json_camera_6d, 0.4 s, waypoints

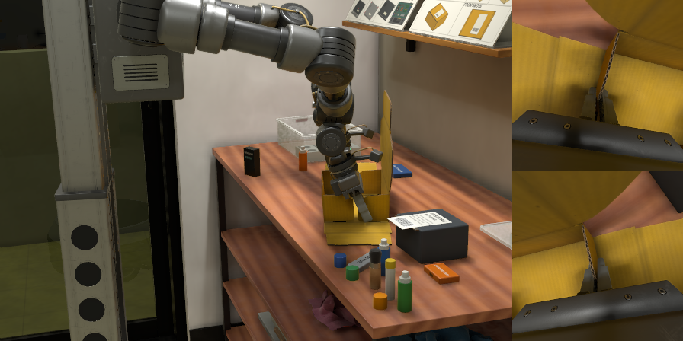R 265 109 1879, 43 88 20, -9 26 -96, 2. L 257 49 2095, 30 93 23, -8 27 -96, 8. Base. Camera 1406, -3 -96 -26
{"right": {"position": [0.265, 0.109, 1.879], "rotation": [0.897, -0.396, -0.196, -0.094, 0.264, -0.960], "gripper": 0.002}, "left": {"position": [0.257, 0.049, 2.095], "rotation": [0.951, -0.268, -0.153, -0.079, 0.268, -0.960], "gripper": 0.008}, "base": [0.000, 0.000, 0.000]}

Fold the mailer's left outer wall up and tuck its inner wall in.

{"right": {"position": [0.267, 0.121, 1.880], "rotation": [0.893, -0.407, -0.193, -0.089, 0.261, -0.961], "gripper": 0.000}, "left": {"position": [0.259, 0.048, 2.095], "rotation": [0.952, -0.266, -0.153, -0.079, 0.268, -0.960], "gripper": 0.009}, "base": [0.000, 0.000, 0.001]}
